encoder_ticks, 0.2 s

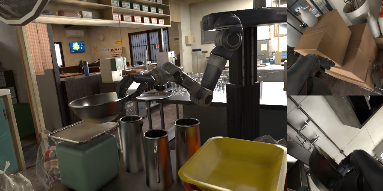R joints 93 31 -35 93 -7 -40 17, 314 -760 319, 18 -68 -71, 34 -64 69, 0, tips 15 43 121, 17 57 124, 5 54 124, -12 56 121, -27 63 109. L joints -7 96 -59 79 49 -113 68, 487 -83 465, 0 0 -100, -100 0 0, 96, tips 15 12 123, 21 -106 124, 4 -106 125, -13 -107 122, -28 -104 102. Torso joints 679. Camera 1106 -821 482, -97 16 -19, 18 98 -9
3105,2403,1650,3106,1968,1594,2240,0,15,43,121,17,57,124,5,54,124,-12,56,121,-27,63,109,1971,3138,1372,2947,2611,763,2826,96,15,12,123,21,-106,124,4,-106,125,-13,-107,122,-28,-104,102,679

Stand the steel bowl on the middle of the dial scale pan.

3101,2427,1717,3033,1986,1647,2204,0,14,61,113,19,39,117,4,52,122,-13,56,121,-28,61,109,1971,3138,1372,2948,2611,762,2826,96,15,12,123,21,-106,124,4,-106,125,-13,-107,122,-28,-104,102,679
